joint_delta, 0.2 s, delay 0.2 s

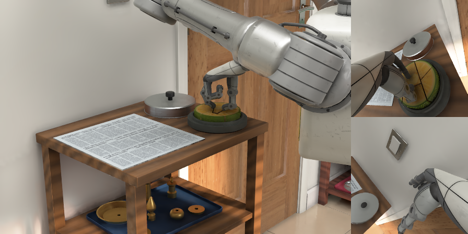R joints 74 85 -33 94 -95 92 -153, 585 -381 330, 0 0 -100, 100 0 0, 104, tips 9 -10 133, 25 112 135, 7 113 135, -11 113 131. L joints 111 4 -93 118 68 -93 141, 412 -205 47, 5 6 -100, -100 -4 -5, 7, tips 17 -34 122, 18 -67 123, 7 -48 69, -11 -46 62. Torso joints 548. Camera -114 1210 546, 40 -86 -33, -91 -42 -1

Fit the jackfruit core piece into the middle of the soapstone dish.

L500500500500499500500499t500500500i500500500m500500500r500500500
